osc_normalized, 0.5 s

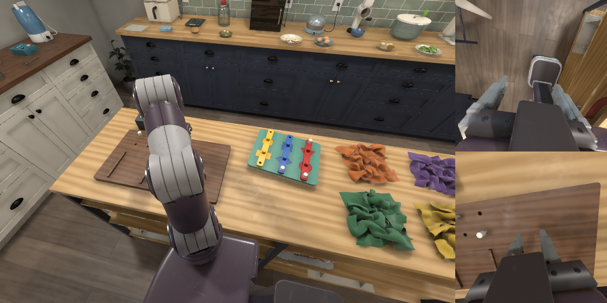R 267 -588 118, 0 -20 -98, -100 -4 1, 36. L 317 231 186, 0 0 -100, 0 -100 0, 94. Base. Head -78 51. Camera -43 -76 752, 13 -61 -78, -98 -21 0

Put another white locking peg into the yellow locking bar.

[0.628, -0.016, -0.044, 0.062, 0.025, 0.556, 0.23, 0.002, 0.000, -0.001, 0.000, 0.000, 0.000, -1.00, 0.000, 0.000, 0.000, 0.000, 0.000]
